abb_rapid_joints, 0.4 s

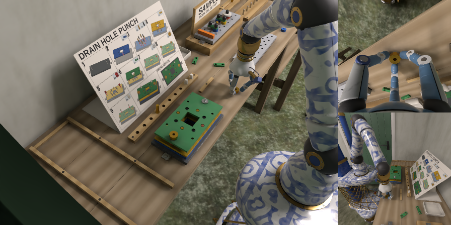R joints 22 28 -19 110 12 44 -78, 402 -264 8, 0 0 -100, 87 50 0, 29, tips 0 -22 147, 19 11 147, -20 12 146. Torso joints 439. Base. Camera 166 562 768, 37 -56 -75, -82 -57 2
MoveAbsJ [22.5,27.7,-18.7,110.2,12.4,43.9,-77.9], vmax, fine, tool0;
g_MoveTo 28.6;
Set_thumb [0.0,-22.0,146.8];
Set_index [19.0,11.1,146.7];
Set_middle [-19.7,11.6,146.3];
Set_torso [438.5];
Set_base [0.0,0.0,0.0];

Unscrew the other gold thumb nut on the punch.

MoveAbsJ [13.4,20.3,-26.5,108.3,10.9,53.7,-47.1], vmax, fine, tool0;
g_MoveTo 39.6;
Set_thumb [0.0,-27.8,146.7];
Set_index [24.3,13.7,146.7];
Set_middle [-24.7,14.6,146.3];
Set_base [0.1,0.1,0.0];
